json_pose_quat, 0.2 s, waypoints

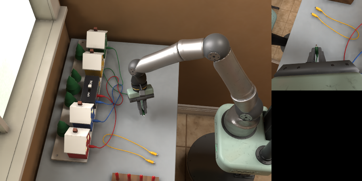R 495 10 69, -16 46 -87, 94 34 0, 11. Camera 463 724 1441, 5 -51 -86, -100 -9 0
{"arm": {"position": [0.495, 0.010, 0.069], "rotation": [0.205, -0.557, -0.791, -0.145], "gripper": 0.011}}

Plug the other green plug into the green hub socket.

{"arm": {"position": [0.515, -0.004, 0.088], "rotation": [0.180, -0.671, -0.697, -0.174], "gripper": 0.000}}
